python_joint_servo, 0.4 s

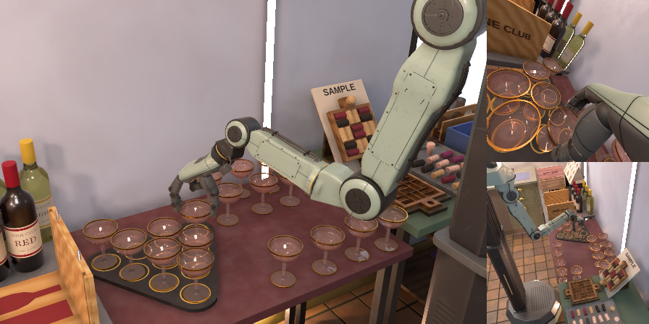R joints -22 10 94 12 -69 -20, 573 262 883, 0 -1 -100, 75 66 0, 77, tips 20 9 149, 31 105 150, 8 105 150, -13 51 68. Torso joints 748. Base. Camera -546 779 1638, 77 -45 -45, -50 -87 2
arm.servo_j([-0.384, 0.171, 1.643, 0.212, -1.207, -0.355])
arm.gripper.move(0.077)
arm.move_thumb(0.020, 0.009, 0.149)
arm.move_index(0.031, 0.105, 0.150)
arm.move_middle(0.008, 0.105, 0.150)
arm.move_ring(-0.013, 0.051, 0.068)
torso.move(0.748)
base.move(0.000, 0.000, 0.000)

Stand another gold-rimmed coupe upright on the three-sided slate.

arm.servo_j([-0.383, 0.164, 1.633, 0.217, -1.187, -0.361])
arm.gripper.move(0.063)
arm.move_thumb(0.020, 0.022, 0.148)
arm.move_index(0.031, 0.098, 0.150)
arm.move_middle(0.008, 0.098, 0.149)
